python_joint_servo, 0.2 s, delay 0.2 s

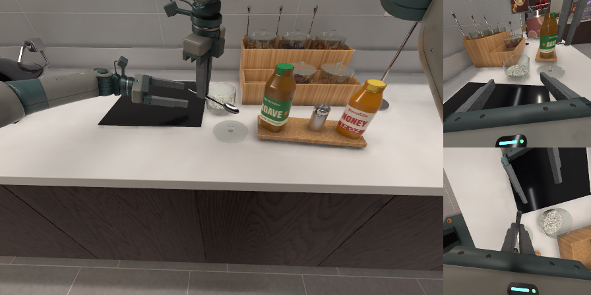R joints 124 3 -116 73 -54 71 -7, 670 76 156, 13 12 -98, 91 -40 8, 11. L joints 94 43 -107 67 -2 50 -93, 791 167 83, 25 -93 -28, -97 -26 0, 128. Torso joints 598. Camera 139 4 432, 73 2 -69, 3 -100 0
right.servo_j([2.162, 0.049, -2.020, 1.270, -0.938, 1.240, -0.121])
right.gripper.move(0.011)
left.servo_j([1.633, 0.744, -1.874, 1.176, -0.037, 0.869, -1.631])
left.gripper.move(0.128)
torso.move(0.598)

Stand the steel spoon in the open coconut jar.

right.servo_j([2.059, 0.032, -1.948, 0.963, -0.957, 1.135, -0.390])
right.gripper.move(0.000)
left.servo_j([1.632, 0.743, -1.874, 1.175, -0.036, 0.870, -1.632])
